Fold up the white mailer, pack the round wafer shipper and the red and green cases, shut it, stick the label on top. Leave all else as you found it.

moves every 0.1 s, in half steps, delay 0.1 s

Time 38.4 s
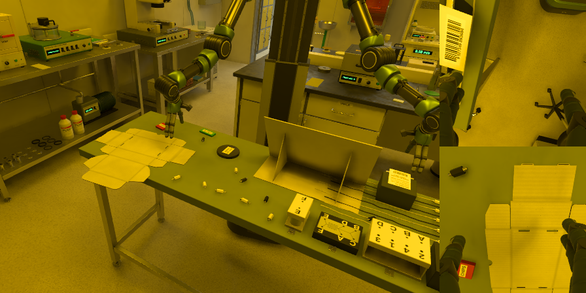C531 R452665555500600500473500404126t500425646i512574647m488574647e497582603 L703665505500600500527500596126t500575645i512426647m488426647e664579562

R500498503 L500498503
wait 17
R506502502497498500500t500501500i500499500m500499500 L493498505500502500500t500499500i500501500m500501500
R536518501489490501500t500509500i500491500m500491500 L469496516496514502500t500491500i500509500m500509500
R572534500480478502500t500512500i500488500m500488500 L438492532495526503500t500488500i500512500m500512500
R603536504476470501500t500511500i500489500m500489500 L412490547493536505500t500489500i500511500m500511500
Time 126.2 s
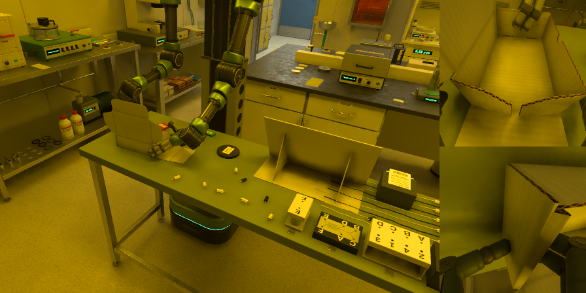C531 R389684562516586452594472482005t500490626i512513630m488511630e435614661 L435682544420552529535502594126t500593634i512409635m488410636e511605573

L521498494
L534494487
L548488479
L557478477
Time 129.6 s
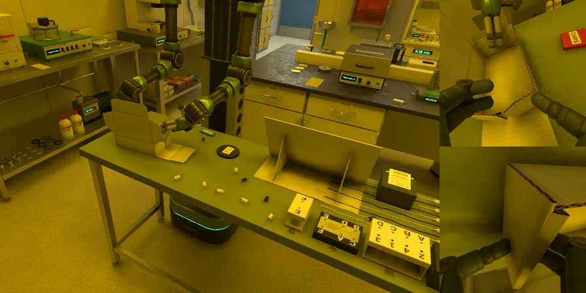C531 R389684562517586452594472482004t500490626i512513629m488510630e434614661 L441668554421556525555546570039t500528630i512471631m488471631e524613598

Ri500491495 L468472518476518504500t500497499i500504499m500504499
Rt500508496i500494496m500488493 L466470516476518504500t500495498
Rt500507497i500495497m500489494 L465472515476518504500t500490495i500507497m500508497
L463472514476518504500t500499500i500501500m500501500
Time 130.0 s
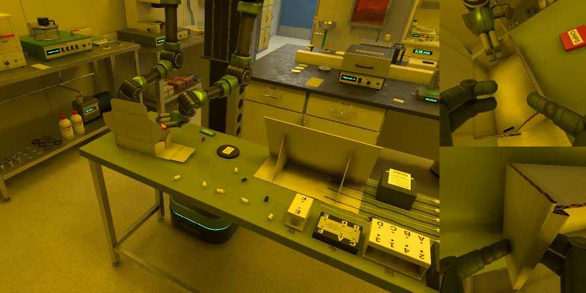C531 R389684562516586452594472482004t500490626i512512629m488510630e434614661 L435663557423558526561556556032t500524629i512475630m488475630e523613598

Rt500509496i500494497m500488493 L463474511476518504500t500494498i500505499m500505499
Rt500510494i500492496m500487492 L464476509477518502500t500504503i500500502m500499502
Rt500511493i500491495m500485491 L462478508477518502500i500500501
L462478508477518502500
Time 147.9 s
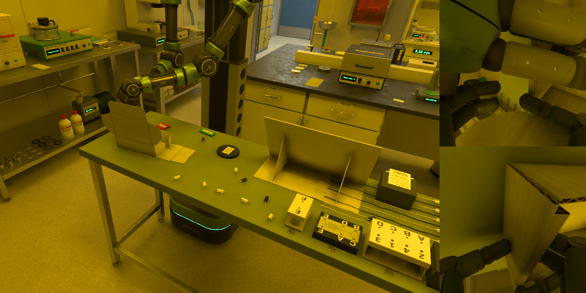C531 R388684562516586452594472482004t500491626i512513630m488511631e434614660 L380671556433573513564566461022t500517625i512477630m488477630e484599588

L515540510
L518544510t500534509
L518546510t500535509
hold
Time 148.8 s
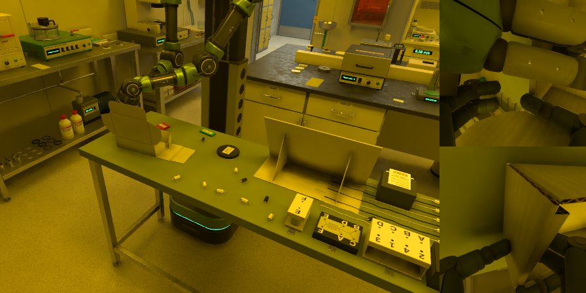C531 R388685562516586452594472482004t500491626i512513630m488511631e434614660 L380671556433573512565565461023t500517625i512477630m488477630e483599587

Rt500506498m500486491
Ri500495497m500487491
hold
R500504500t500506498
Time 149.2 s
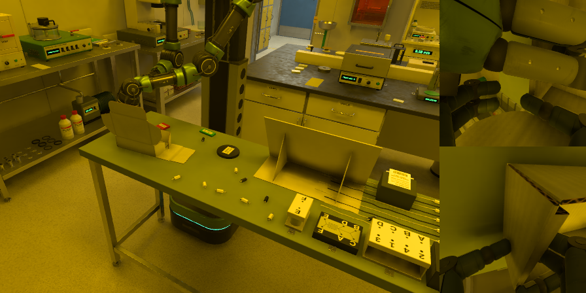C531 R388685562516586452594472482004t500491626i512513631m488511631e434614660 L380671556433573512565565461023t500517625i512477630m488477630e483598587

Rt500505498
hold
Rt500505499
L518548510
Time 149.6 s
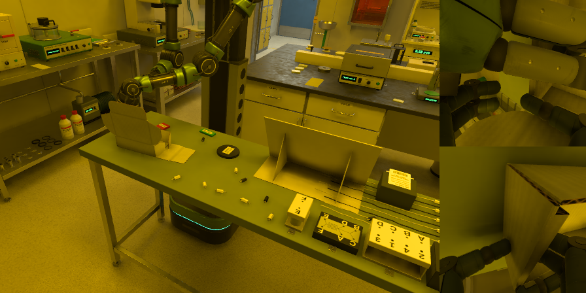C531 R388685562516586452594472482004t500491626i512513631m488511631e434614660 L380671556433573512565565461023t500517625i512477630m488477630e483598587

L519550508
hold
hold
hold
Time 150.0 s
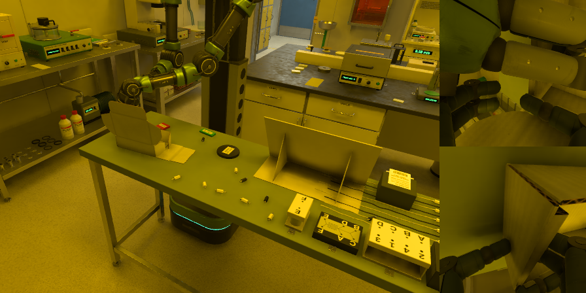C531 R388685562516586452594473482004t500491627i512513631m488511631e434614660 L380672556433573512565565461022t500517624i512477630m488477630e483598587

R498502499500500500500
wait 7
Rt500503499i500497498m500491494 L514522509
Rt500501500i500499500m500497499 L509498505
R498502499500500500500t500499500i500501500m500501500 L513480500
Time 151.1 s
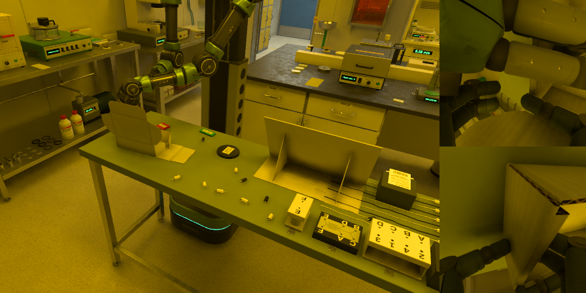C531 R388685562516586452594473482005t500491626i512514631m488512631e434614660 L380670557434574513565565461028t500523628i512477630m488477630e483599588

Rt500497501i500502500m500502500 L525474492
R501500498t500495500i500503499m500502499 L555474477t500524504
R503496500t500494500i500504499m500504499 L576474469t500504501
R503476505498500499500t500488501i500508499m500510499 L593476465t500482496
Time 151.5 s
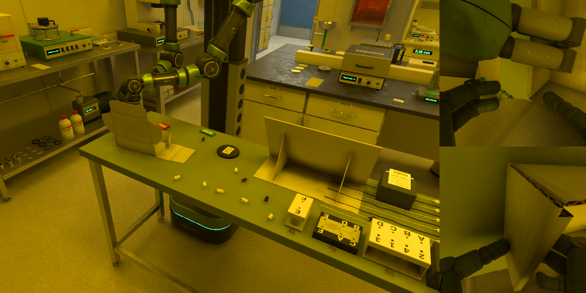C531 R388685561516586452594473482012t500487627i512517630m488515631e434614660 L387665553434574514565566462053t500547635i512477630m488477630e491603588

R502458510t500490502i500506500m500508500 L602486467t500478495
R500444513t500493502 L606498471500500497500t500482495
R502440510501502498500 L613508476502498491500
R518434497506508492500t500499501 L614516477504498488500t500496499
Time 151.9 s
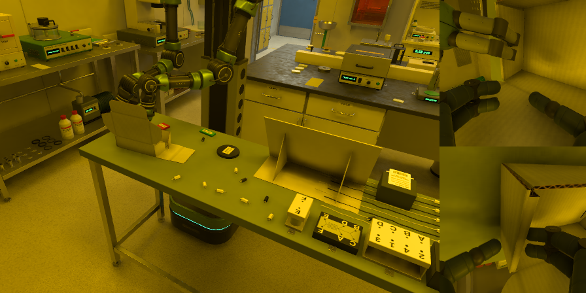C531 R388676563516586452594472482028t500477629i512522630m488522631e436614663 L405664547435575514566565462032t500526630i512477630m488477630e504609591

R537432483514516483500t500498501i500501500m500501500 L614518480504498488500t500499500i500499500m500499500
R553442473519522480500 L614520480504498488500
R562460471522524476500m500501500 L614522480504498488500
R565484471523524478500 L614524477504500488500
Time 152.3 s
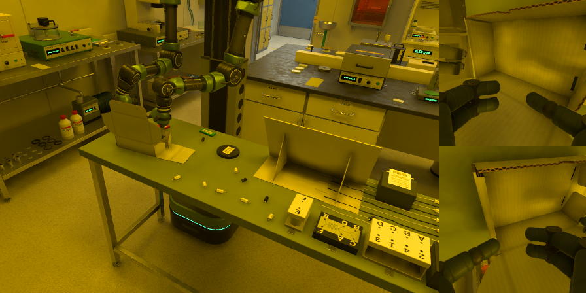C531 R396666560521588458588464468030t500476630i512523630m488523631e433614657 L426668543440579515571561465031t500525629i512477630m488476631e515612594

R567506472522524476500t500499500i500502500m500502500 L613526478503500487500
R561532475522524476500 L611530477503498487500
R555552477522524476500t500499500i500501500 L609534477503498487500t500501500i500499500m500499500
R542568483519520480500 L609538477504498488500
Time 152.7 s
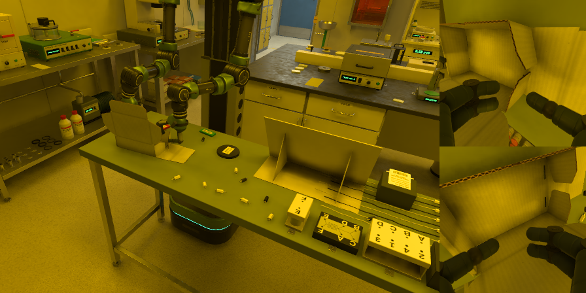C531 R407670555528590467576458450033t500475630i512525630m488525631e430613647 L446673539446583517576556467031t500525629i512476630m488476631e522613598

R530574488517518483500 L607542476504498488500
R517572495510512488500 L604546476502498488500
R507562501 L597548479502500488500
R502550504 L567534487
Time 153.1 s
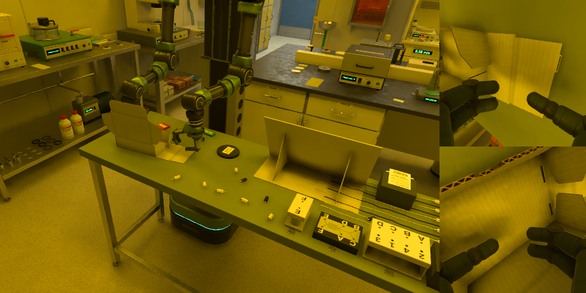C531 R411683553533590471567456440033t500474630i512525630m488525631e429611641 L465681534452586518580552469033t500526630i512476631m488475631e526614600

R501540506 L532516495501500496500
R501536508
R502532510 L502500501
R504526508
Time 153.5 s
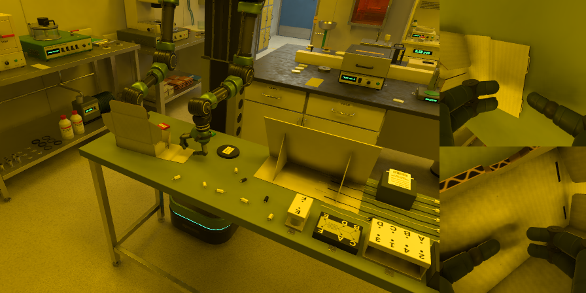C531 R411689554533590471567456441029t500479626i512525630m488525631e428611640 L469683534453586519581550469033t500526630i512476631m488475631e527613601

Rt500495504
Rt500492506
Rt500490507
Rt500488508
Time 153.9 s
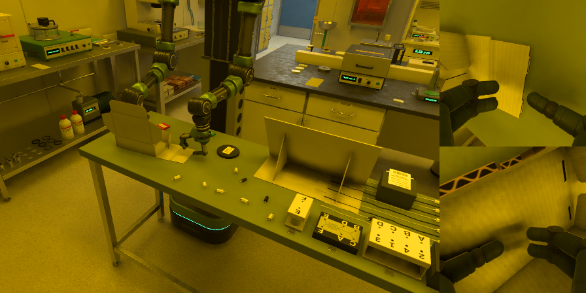C531 R410689554532590471568457440027t500481625i512525630m488525631e428611640 L469683533453586519581550469033t500526630i512476631m488475631e527613600

Rt500486508 L500500500
Rt500485509 L494508498
Rt500484509 L490516497497502500500
R506518505t500483509 L488524498
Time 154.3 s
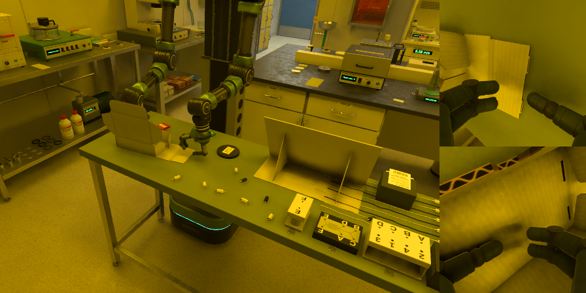C531 R411689554532590471568457440028t500480626i512525630m488525631e428611640 L468684533453587518581550468033t500526630i512476631m488475631e526613600

Rt500482509 L489526501
Rt500481509 L483520505500500500500
Rt500480510 L477510510
Rt500479510 L471502513
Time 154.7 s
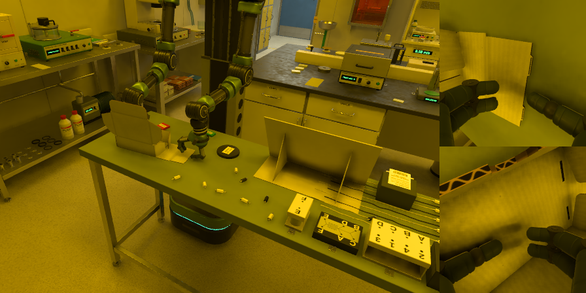C531 R411689554532590471568457440029t500479627i512525630m488525631e429611640 L466688534453587518580550468033t500525629i512476631m488475631e525613599

Rt500478509 L471502513
Rt500478509 L480502509
Rt500478508 L484502507
Rt500478508 L485496506
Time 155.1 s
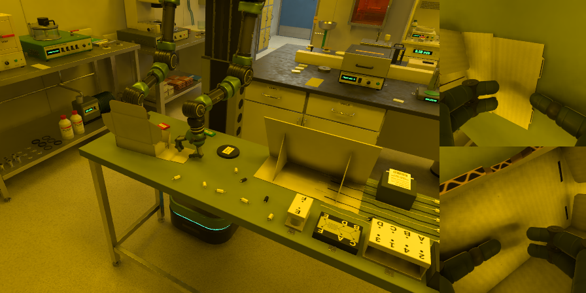C531 R411688554531591471568457440031t500477628i512525630m488525631e429611640 L464687535454587518581549467037t500529629i512476631m488475631e525613598

L485486506t500495501
Rt500478508 L484474507t500494500
L480460509t500491499
L473448511t500488498
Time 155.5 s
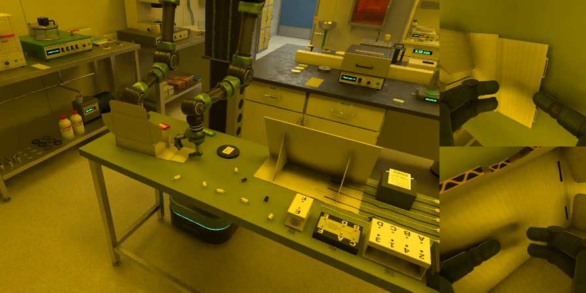C531 R411688554531591471568458440031t500477628i512525630m488525631e429611640 L463683535454587518581549468041t500534632i512476631m488475631e525613599

L466444513t500486497
Rt500478508 L467460512t500485496
L474480510t500485496
Rt500477508 Lt500490497
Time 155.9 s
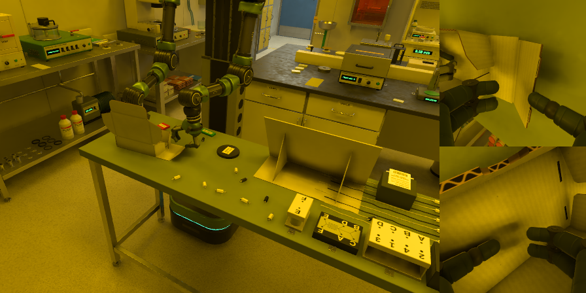C531 R411688554531590471568457440031t500477628i512525630m488525631e428611640 L459675537454587517581549467029t500522628i512476631m488475631e524613599

hold
Lt500499501
Lt500502502
Lt500505503
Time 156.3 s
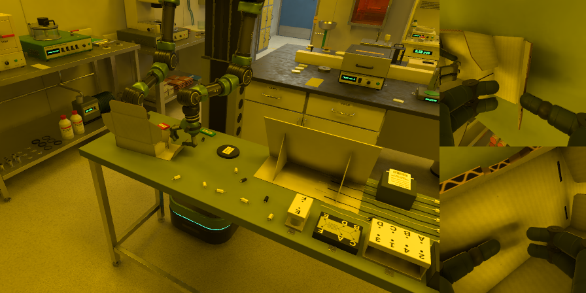C531 R411688554531590471568457440031t500477628i512525630m488525631e428611640 L458675537454587518581550468024t500517626i512476631m488475631e524613599

L511510496t500506503
L534522487t500507503
Rt500476508 L546538481t500507503
L544552481
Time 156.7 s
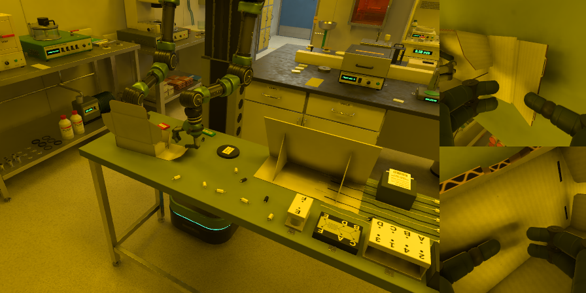C531 R411688554532590471568457440031t500477628i512525630m488525631e429611640 L463678535453587518580550468031t500524629i512476631m488475631e525613599

L527554489t500502500
Rt500475507 L508546496
L489530504
L474516510
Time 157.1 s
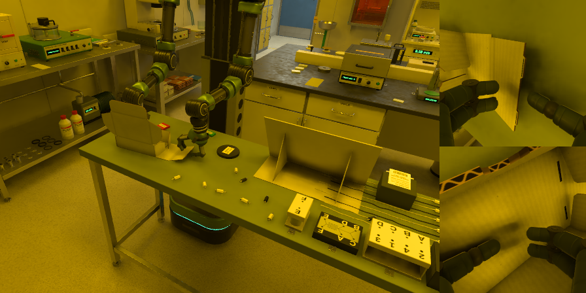C531 R411688554532590471568457440031t500476628i512525630m488525631e429611640 L466687534453586519580550468033t500526630i512476631m488475631e525613599

L463506514
L456500516
L459488516
L469468513
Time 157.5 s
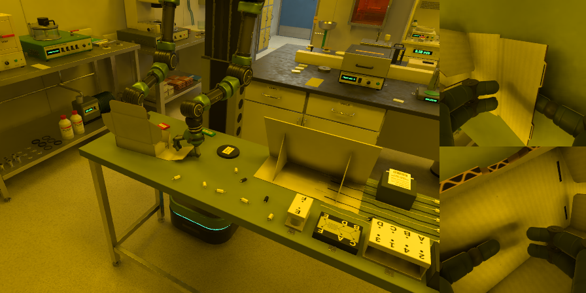C531 R411688554532590471568457440032t500476628i512525630m488525631e429611640 L459687536454587518580550468034t500526630i512476631m488475631e524613598

L469446513
L458432517
L440424523t500499500
L422424529
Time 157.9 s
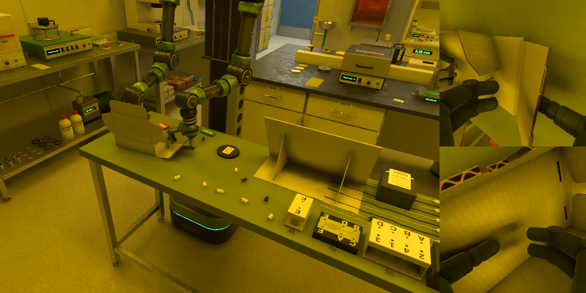C531 R411688553531590471568457440032t500476628i512525630m488525631e429611640 L453676539454587518580550468035t500527630i512476631m488475631e522613598

L407432535
L396446539
L410464535t500497499
L445482523t500497499
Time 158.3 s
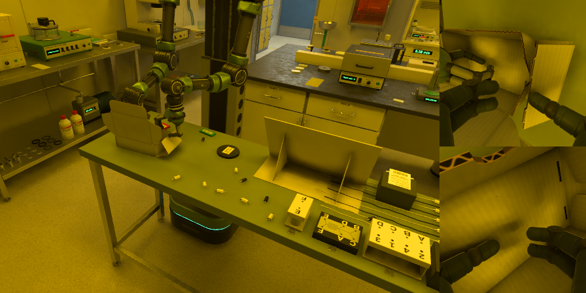C531 R411688553532590471568457440032t500476628i512525630m488525631e429611640 L436665546454587518580550467034t500526630i512476631m488475631e515612595

Lt500499500
hold
Lt500501500
hold
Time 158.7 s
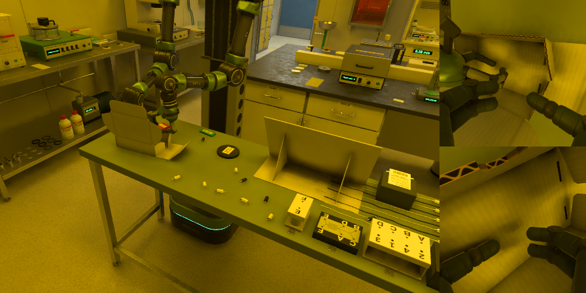C531 R411688553532590471568457440032t500476627i512525630m488525631e429611640 L434665547453587518580550468033t500525630i512476631m488475631e514611594

hold
L497502500
L496502499
L496502499
hold
L497502500
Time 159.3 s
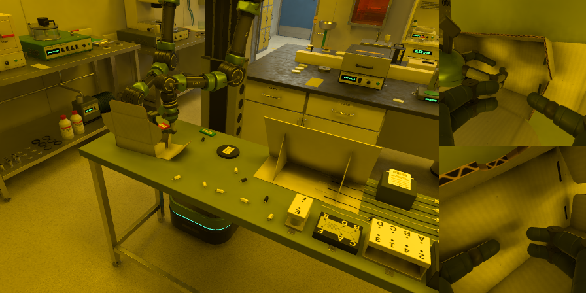C531 R411688553532590471568457440032t500476627i512525630m488525631e429611640 L433665547453587518580550468033t500526629i512476631m488475631e514611594

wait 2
L515492494
L533486485
L550486479
L556490476
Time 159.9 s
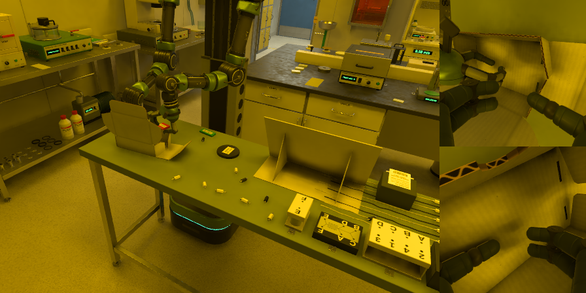C531 R411688554532590471568457440032t500476627i512525630m488525631e429611640 L437663545453587518580550468033t500526629i512476631m488475631e516612595

L541494484
hold
L504500498
Rt500476508
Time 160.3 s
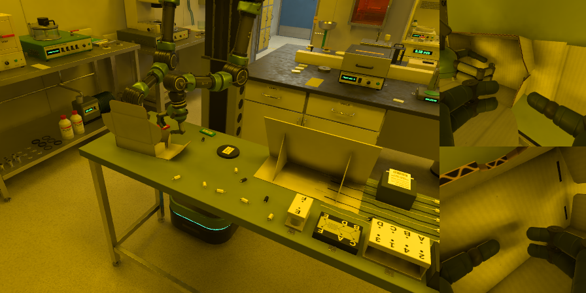C531 R411688553532590471568457440032t500476627i512525630m488525631e429611640 L444662543453586518580550468033t500526629i512476631m488475631e519612596

hold
L503506497
L529526487
L561552475
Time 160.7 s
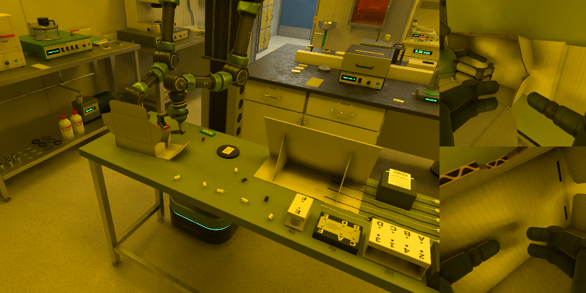C531 R411688554532590471568457440032t500476628i512525630m488525631e429611640 L444663542453587518580550468033t500526629i512476631m488475631e519613596

L583570467
L590574465
L590574465
L585572466
